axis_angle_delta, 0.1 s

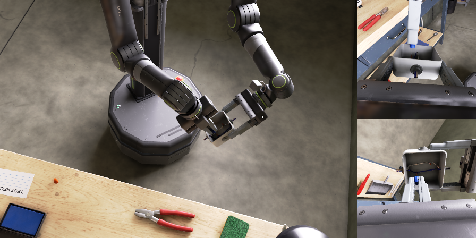R 541 -120 62, 31 46 -83, 0 87 49, 8. L 544 -60 45, -4 -87 -50, -95 18 -25, 85. Camera 948 -561 1117, -40 30 -87, 51 86 7

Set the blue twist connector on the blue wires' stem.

right position: 0.4 0.7 -1.2; rotation: -0.52 0.86 -0.02 0.2; gripper: 0.0
left position: 0.0 0.0 0.0; gripper: 7.5
